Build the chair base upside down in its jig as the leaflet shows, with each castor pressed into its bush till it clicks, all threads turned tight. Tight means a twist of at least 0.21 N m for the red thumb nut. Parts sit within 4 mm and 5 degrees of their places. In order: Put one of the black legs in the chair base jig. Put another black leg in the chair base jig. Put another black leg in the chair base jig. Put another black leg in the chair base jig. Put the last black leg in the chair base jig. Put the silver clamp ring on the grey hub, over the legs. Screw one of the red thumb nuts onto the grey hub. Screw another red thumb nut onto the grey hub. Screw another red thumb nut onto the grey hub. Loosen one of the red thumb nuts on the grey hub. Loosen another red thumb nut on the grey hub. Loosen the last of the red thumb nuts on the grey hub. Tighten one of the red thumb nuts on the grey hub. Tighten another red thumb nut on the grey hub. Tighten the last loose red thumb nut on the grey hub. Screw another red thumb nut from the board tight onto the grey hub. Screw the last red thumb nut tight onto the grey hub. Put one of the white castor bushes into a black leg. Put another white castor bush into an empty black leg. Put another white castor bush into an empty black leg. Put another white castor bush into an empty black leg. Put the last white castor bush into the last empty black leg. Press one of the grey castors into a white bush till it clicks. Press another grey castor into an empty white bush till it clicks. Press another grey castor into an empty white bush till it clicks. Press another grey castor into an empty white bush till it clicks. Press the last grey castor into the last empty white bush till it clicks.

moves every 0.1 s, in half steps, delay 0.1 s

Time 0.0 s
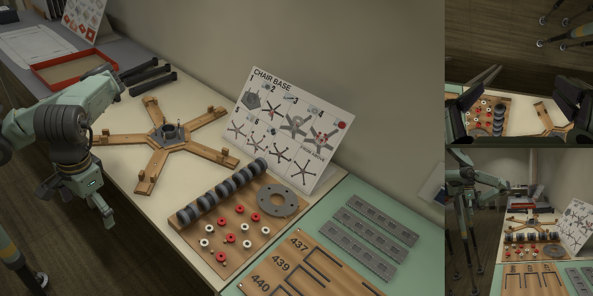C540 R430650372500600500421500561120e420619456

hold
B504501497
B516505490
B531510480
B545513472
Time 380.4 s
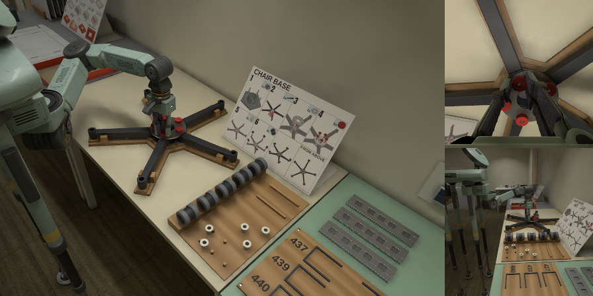C540 R454685492500600500422500563026e376639536

R500498500500616500500e500492498
R500498500502616500500e502500500
R500498500502616500500
R500498502500610500500
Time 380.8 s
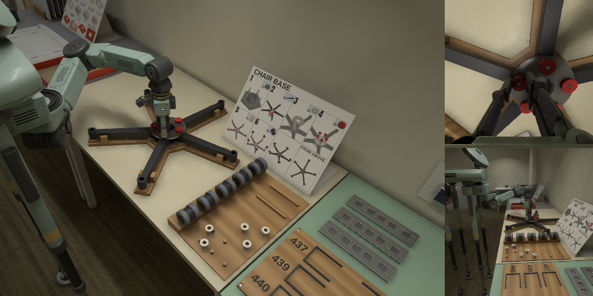C540 R454685491500600500493500600026e376638536

R500498502500570500500
R500498502502528500500
hold
R500498500500500500500
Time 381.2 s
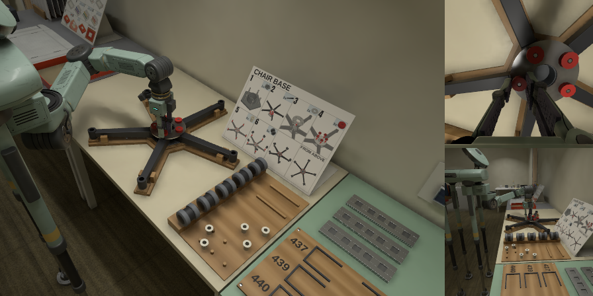C540 R454685491500600500535500594026e378643537

hold
R500498500500492500510
R500498502500454500508
R500498502500410500500e487462493
R500500500500386500500
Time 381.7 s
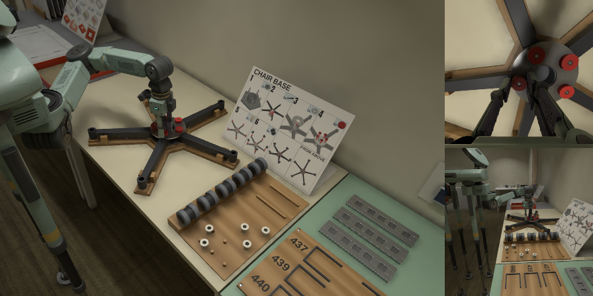C540 R454685492500600500523500597034e377642537

R500500500500382500500
R500500500500382500500
R500500500500384500500
R500500500500382500500
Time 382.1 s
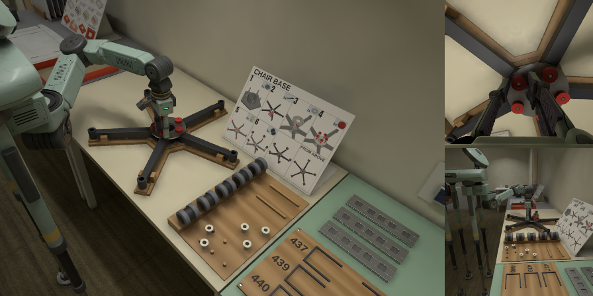C540 R454685492500600500445500583034e375632535

R500500500500384500500e493466489
R500500500500382500500e495482494
R500500500500382500500e498500500
R500498500500380498500e498502500
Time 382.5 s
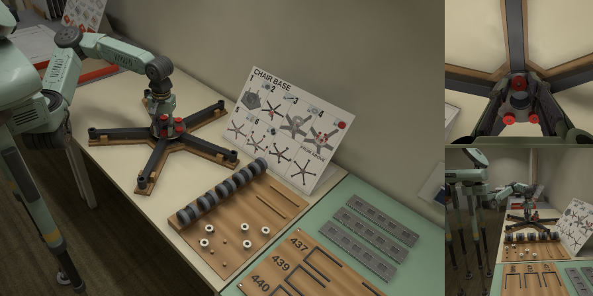C540 R454685492500600500401500516034e373625533

R500498500500382498500e498502500
R500500500500382500500e500494498
R500502500500384500500e502502500
R500500500500384500500e500500500
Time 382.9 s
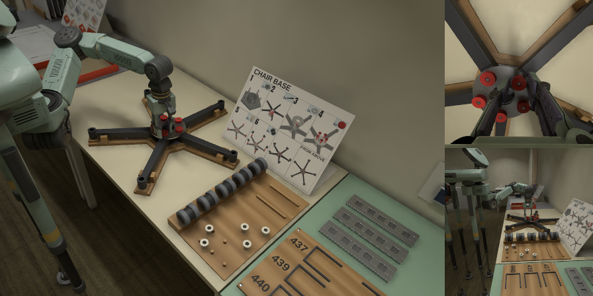C540 R454685492500600500423500436034e373625533

R500500500500382500500e500502502
R500500500500384500500e500494498
R500500500500382500500e500502500
R500500500500382500500e498500500
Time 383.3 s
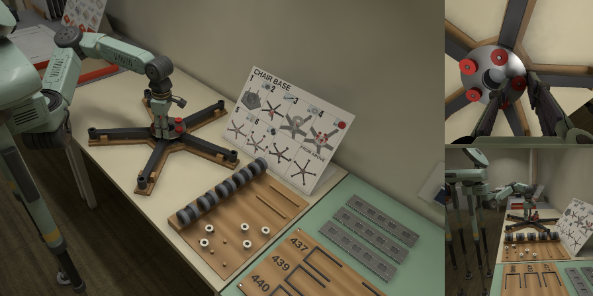C540 R454685492500600500495500400034e373625532

R500500500500382500500e500504502
R500500500500382500500e500498500
R500500498500384500500e502510504
R500500500500382500500e500496498
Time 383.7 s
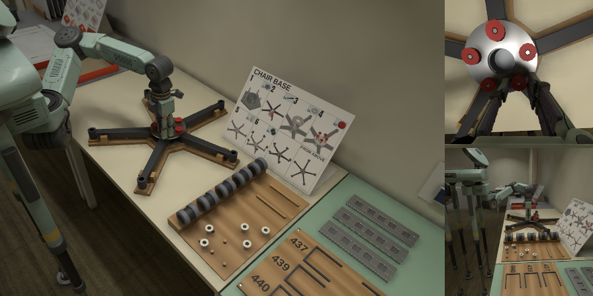C540 R454685492500600500571500429034e373625533

R500500500500380500500e500506502
R500498500500384500500e498494498
R500500500500390500485
R500500500500432500500
